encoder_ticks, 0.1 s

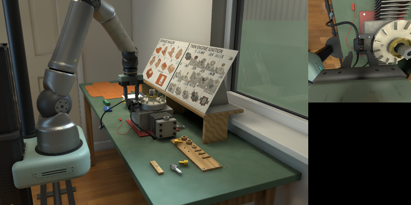R joints -24 19 16 115 -7 47 130, 390 272 164, 0 0 -100, 100 7 0, 43. Torso joints 487. Base. Camera 42 -991 539, 33 90 -29, 94 -35 0
1771,2263,2229,3356,1963,2582,3532,43,487,0,0,2048

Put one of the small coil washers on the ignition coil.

1849,2221,2234,3398,1977,2580,3361,43,487,0,0,2048
